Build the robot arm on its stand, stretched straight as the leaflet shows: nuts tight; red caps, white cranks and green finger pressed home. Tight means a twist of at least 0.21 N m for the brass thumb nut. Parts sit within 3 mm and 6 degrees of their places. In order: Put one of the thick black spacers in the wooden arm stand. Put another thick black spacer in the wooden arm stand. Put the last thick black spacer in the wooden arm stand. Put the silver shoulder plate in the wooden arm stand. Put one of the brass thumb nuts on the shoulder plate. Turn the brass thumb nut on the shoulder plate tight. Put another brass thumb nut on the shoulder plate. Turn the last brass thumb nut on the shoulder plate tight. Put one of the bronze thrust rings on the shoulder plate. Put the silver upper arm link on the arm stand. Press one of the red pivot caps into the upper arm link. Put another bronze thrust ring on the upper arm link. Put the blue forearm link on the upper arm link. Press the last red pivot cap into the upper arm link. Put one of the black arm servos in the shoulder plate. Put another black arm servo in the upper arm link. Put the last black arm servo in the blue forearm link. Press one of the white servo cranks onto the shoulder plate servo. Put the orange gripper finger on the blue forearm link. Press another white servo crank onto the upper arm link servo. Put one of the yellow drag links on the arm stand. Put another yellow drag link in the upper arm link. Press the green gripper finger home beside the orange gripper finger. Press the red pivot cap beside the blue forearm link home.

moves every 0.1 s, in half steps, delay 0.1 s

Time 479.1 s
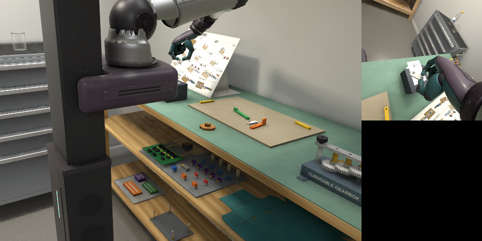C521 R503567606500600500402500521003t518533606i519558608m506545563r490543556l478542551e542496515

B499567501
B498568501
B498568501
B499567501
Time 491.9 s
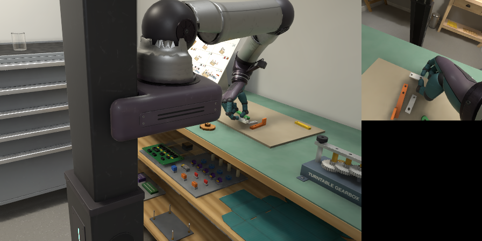C521 R559602528530592474418511444003t517533607i518558608m506545563r490543556l478542551e566511483

R498518498
R498526498
R500528498
R500530498
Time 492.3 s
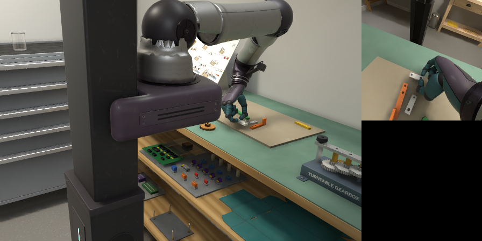C521 R559605528530592474418511444003t517533607i518558608m506545563r490543556l478542551e565512484

R500528496
R500520496
hold
hold
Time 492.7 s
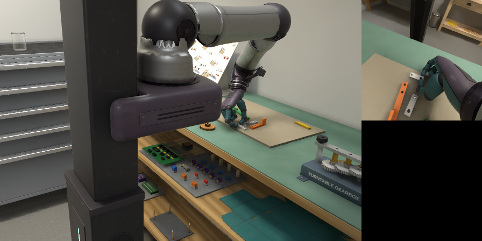C521 R559609528529592474418511444003t517533607i519558608m506545563r490543556l478542551e565515484

hold
Rt500503499i500498499
Rt500500501i500499500
Rt500498500i500502500
Rt500495501i500504500
Rt499493500i499508500m500499503r500499502l500499501
Rt500495500i499506500m500500506r500497503l501497503
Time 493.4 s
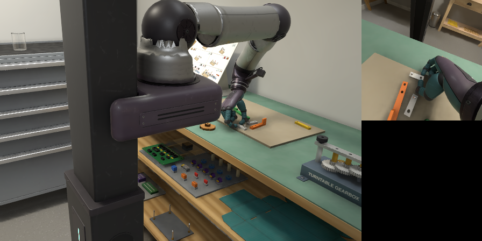C521 R559610528529592474418511444008t518530607i518561608m506545563r490543556l478542551e565516485

Rt500500499m500500506r500498506l501498505
Rm500500506r500499504l500499503
Rm500499505l500500502
Rm500499504r500500502l500500502
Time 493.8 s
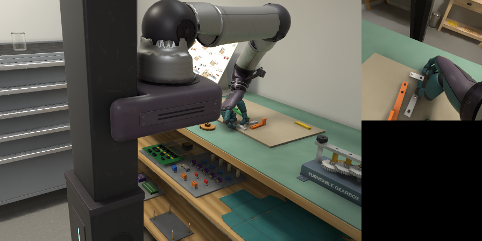C521 R559610528529592474418511444011t517528606i518565608m506544571r490540561l478539555e565516484

hold
Rr500500502
R498494498r500500502l500500502
R498490498r500500502
R500480498r500500502
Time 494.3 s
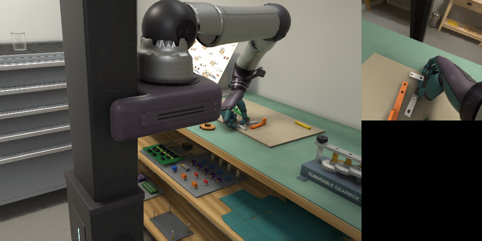C521 R559610528530592474418511444011t517529606i518566608m506543574r490540564l478539558e565516484

R500470498r500500502l501500501
R500468498
hold
hold
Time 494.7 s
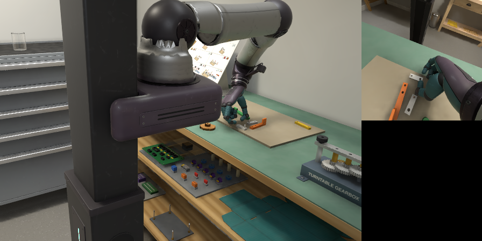C521 R559606528530592474418511444011t517529606i518566608m506543574r490540566l479539559e565513484

hold
hold
R502480496511502511500e521496475
R503460494521502522500
R505430493530504531500
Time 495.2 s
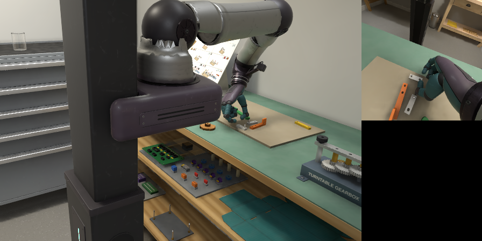C521 R559605528528593475417510445011t517529606i518566608m506543574r490540566l479539559e566512483

R505416493532506534500
R504448496532506534500
R504494496530506533500
R504520496521504526500
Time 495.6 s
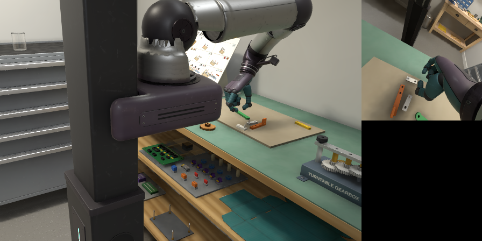C521 R559594528511599491415505448011t517529606i518566608m506543574r490540566l479539559e574506471

R502518498512504515500
hold
hold
hold
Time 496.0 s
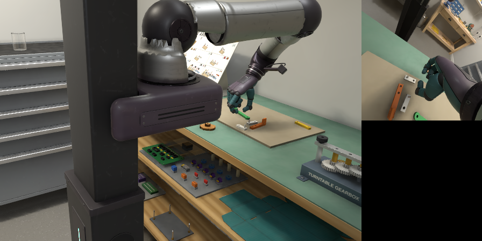C521 R559597529500600500413500450011t517529606i518566608m506543574r490540566l479539559e577510465

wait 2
R500518496500490500500
R498536496500482500500
R498550496500480500500
R498552496500484500500e492538519
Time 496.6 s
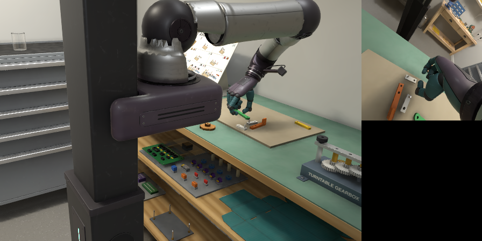C521 R559599528500600500415500447011t517529606i518566608m506543574r490540566l479539559e576511467

R498550496500490500500
R500546496
R500532496
hold
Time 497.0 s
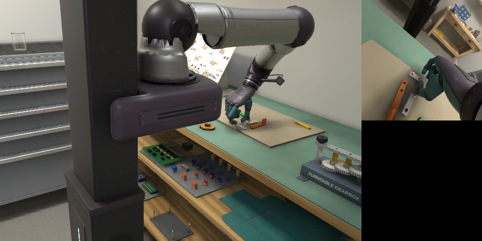C521 R558608528500600500419499441011t517529606i518566608m506543574r490540566l479539559e575517469

hold
hold
hold
Rt500505500i500495500
hold
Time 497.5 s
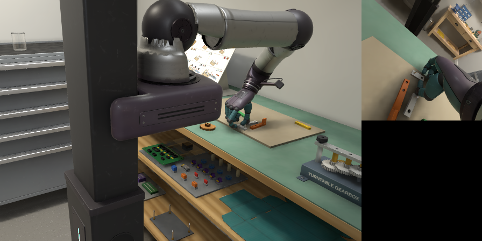C521 R559610528500600500419500441010t517529606i517566608m506543574r490540566l479539559e575518470

Ri501495500
Ri501495500
Ri501495500
Rt500498500i500499499
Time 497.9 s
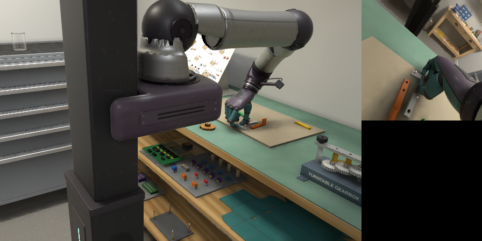C521 R559610528500600500419500441003t517533606i518560608m506543574r490540566l479539559e575518470

Rt500500499i500498498r500500499
Rt501503498i501497497m500500497r500500497l500500497
Rt501504498i501496498
Rt501505498i501495498m500500497r500500497l501500497
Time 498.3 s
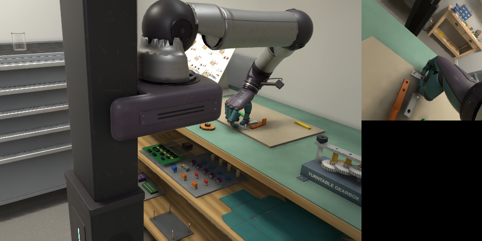C521 R559610528500600500419500441003t518533606i519559607m506543572r490540564l479539558e575518470

Rm500500497r500500497l501501498
Rt500505498m500500497l501501498
Ri501494498m500500497r500500497l500500498
Rm500500497r500500497l500500498
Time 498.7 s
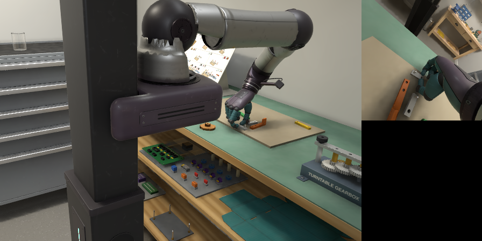C521 R559610528500600500419500441002t518534606i519559608m506543568r490540561l479540555e575518470

R500496498
R500484498m500500497r500501497l500501498
R500464498
R500432498
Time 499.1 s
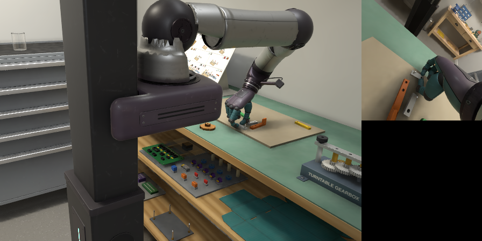C521 R559609528500600500419500441002t518534606i519558609m506543565r491541558l479540552e575518470

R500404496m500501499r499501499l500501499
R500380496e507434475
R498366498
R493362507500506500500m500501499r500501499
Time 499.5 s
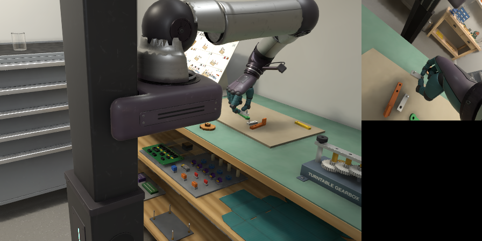C521 R559594528500600500419500441002t518534606i519558609m506544563r490542557l478541551e576510467

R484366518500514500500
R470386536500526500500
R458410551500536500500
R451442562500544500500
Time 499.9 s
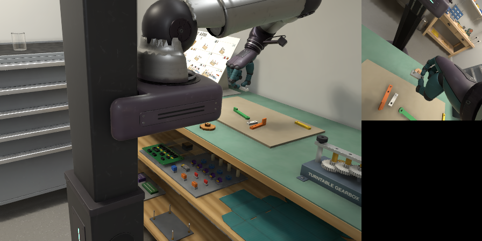C521 R556573532500600500414500448002t518534606i519558608m506545563r490542556l478542551e575498465

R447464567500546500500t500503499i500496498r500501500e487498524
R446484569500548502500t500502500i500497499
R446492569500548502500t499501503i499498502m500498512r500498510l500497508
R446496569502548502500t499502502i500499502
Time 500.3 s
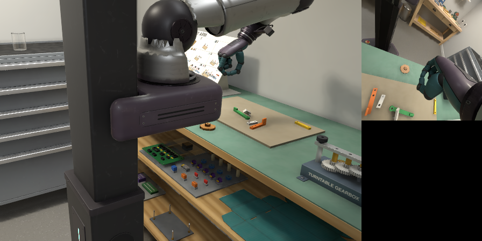C521 R547567543500600500404500472000t518539604i520552606m506545563r490543556l478541551e572496469

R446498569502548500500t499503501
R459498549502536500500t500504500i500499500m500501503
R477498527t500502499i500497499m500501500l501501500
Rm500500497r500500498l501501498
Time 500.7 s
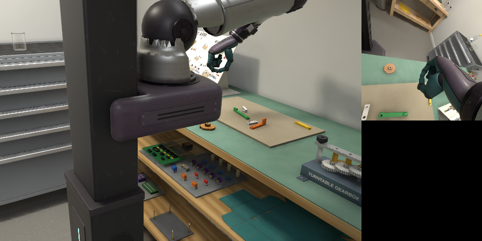C521 R540567554500600500400500496000t517540607i519552608m506543574r490541566l478539559e570496473

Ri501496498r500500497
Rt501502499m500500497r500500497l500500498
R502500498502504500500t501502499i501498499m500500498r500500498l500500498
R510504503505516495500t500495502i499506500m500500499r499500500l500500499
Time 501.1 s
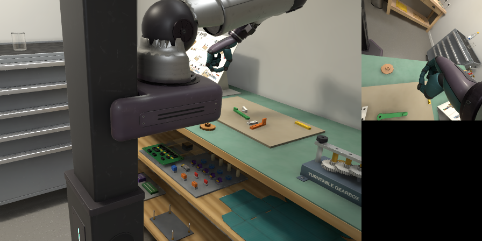C521 R539567555500600500400500498000t517540606i519551608m507543571r490541563l479539557e570496473

R521510508511530491500t498485502i497519501m500500502r500500502l500500502
R529516511514538486500t497479501i497523500m500500504l500500504
R534518514516544486500t497482499i497520499m500500502r500500502l501499502
R536522516516544486500t499489499m500500502r500500502l500500501
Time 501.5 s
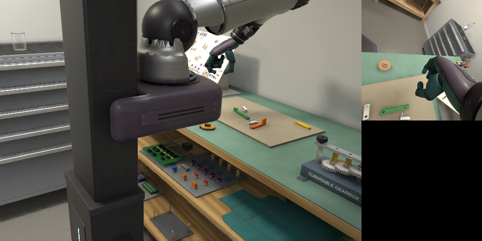C521 R543569556506600505401505513019t515523608i517571609m507543573r490540565l478539559e571494470

R541524519518546486500t501496499
R545526523518546486500l500500501
R549528526518546486500
R556532528518546484500
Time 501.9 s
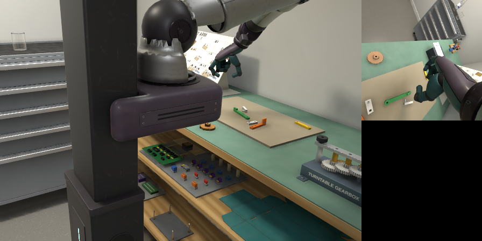C521 R550573561516598511408510539029t516516607i516578607m507543574r490540566l478539560e573490464

R558534529518546484500
R558538529518546484500
R558542531518544486500
R556544530518544486500
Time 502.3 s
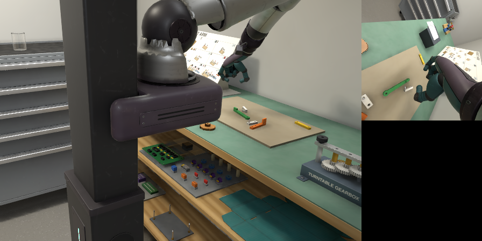C521 R560580566528595515423513562029t516516607i516578607m507543574r490540566l479539560e572487464

R554548528518546486500
R547552525518546484500
R539556520518546484500
R528556515516544484500
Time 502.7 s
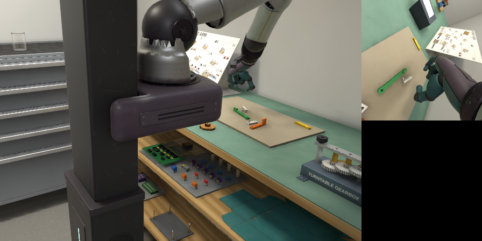C521 R569588571539591515442511581029t516516607i516578607m507543574r490540566l479539560e567484470

R519556508516544484500
R515550506518546484500
R513542505518546484500
R513536505520546482500
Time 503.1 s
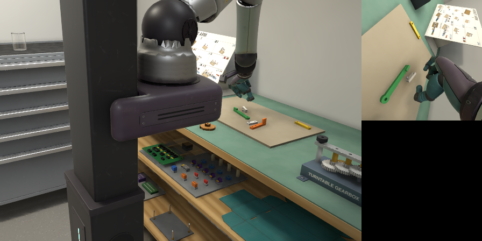C521 R572598572549587511465507593029t516516607i516578607m507543574r490540566l479539560e548478489

R513530505518544482500
R508518503512530484500
hold
hold
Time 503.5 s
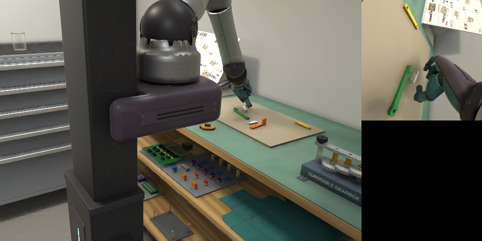C521 R574603573557582507486501599029t516516607i516578607m507543574r490540566l479539560e522483506

R500500498502502498500
hold
R498498498
hold
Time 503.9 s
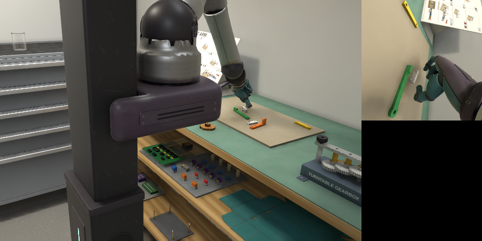C521 R574603573558581507488500599029t516516607i516578607m507543574r490540566l479539560e518485507

hold
R500508498500498500500
R500520498
R500528498500498500500
R500530498500498500500
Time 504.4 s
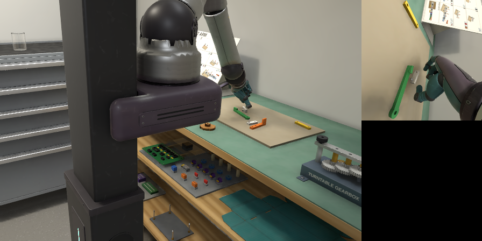C521 R574604573558581507487500599029t516516607i516578607m507543574r490540566l479539560e519486508

R500524498
R500518496
R500510496
hold
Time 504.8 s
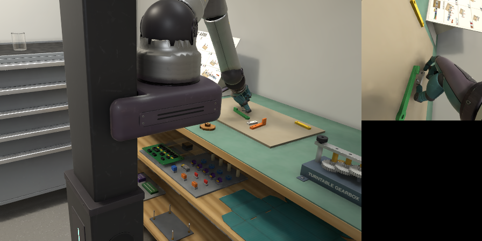C521 R574609573558581508486500599029t516516607i516578607m507543574r490540566l479539560e519489509

hold
hold
Rt501505499i501495500
hold
Rt501505500i501495500
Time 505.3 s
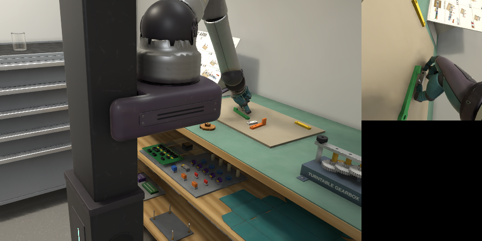C521 R574610573558581508486500599025t516519606i516575608m507543574r490540566l479539560e520490509

Rt500499500i500499500
Rt499501500i500497499m500500499r500500499l500500499
Rt500504499i501495498m500500497r500500497l501500497
Rt500506499i501494498
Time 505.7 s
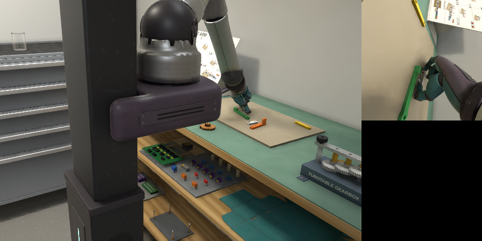C521 R574610573558581508486500599024t516519606i516574607m507543574r490540566l478539559e520490509

Rm500500497r500500497l501501497
Rt500504499i500496499m500500497r500500497l501501497
Rt501502499i500498500m500500497r500500497
Rm500500497r500500497l500500498
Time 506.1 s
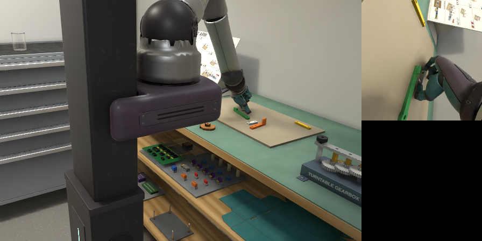C521 R574610573558581508486500599023t516520606i517573607m507543570r490540562l479540555e520490509

Rt500502500r500501498l500501499
Rm500501498
hold
hold
